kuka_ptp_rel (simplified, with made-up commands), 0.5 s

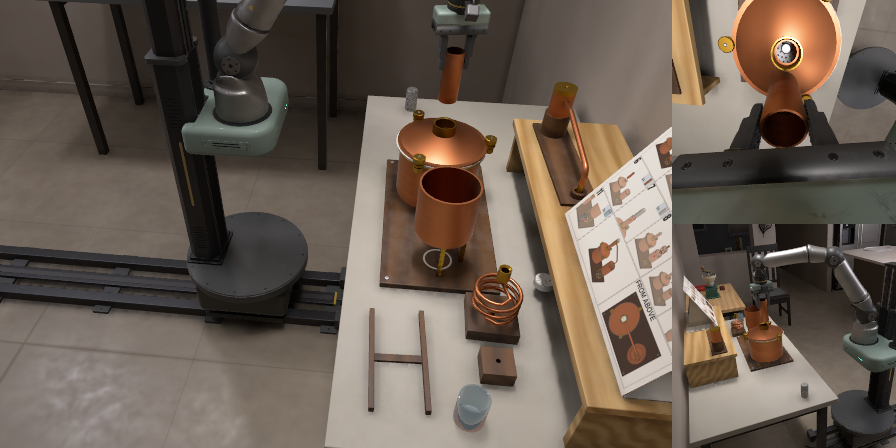R joints 2 28 -23 71 10 83 55, 579 -161 1043, -1 0 -100, -98 -19 1, 43. Torso joints 402. Base. Camera 431 -1342 1596, -7 74 -67, 99 10 1

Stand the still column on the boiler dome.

PTP_REL {A1 3.65, A2 2.05, A3 -0.34, A4 -0.94, A5 1.14, A6 -0.91, A7 -3.38}
GRIP(33.2)
